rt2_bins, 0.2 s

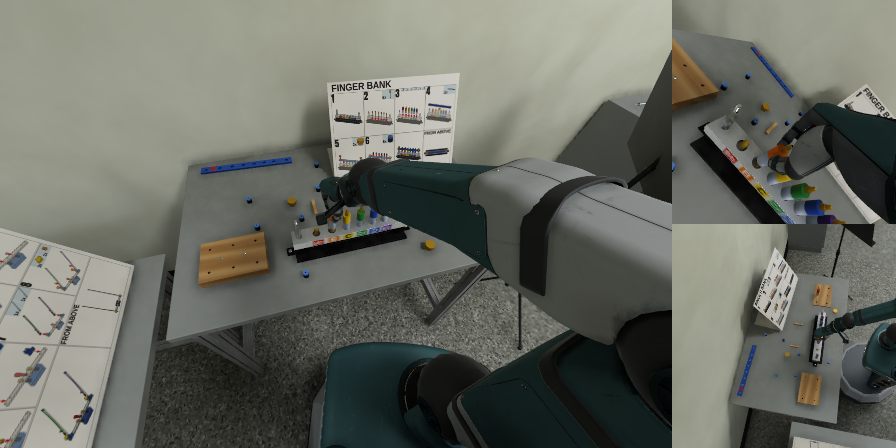R 420 220 933, 3 2 -100, 87 49 3, 6, tips 16 31 124, 16 61 125, 7 45 63. Base. Head 5 53. Camera 14 179 1424, 61 5 -79, 8 -100 0

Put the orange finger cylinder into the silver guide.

0 128 128 124 128 128 128 255 128 128 128 128 128 128 128 128 128 128 128 128 128 128
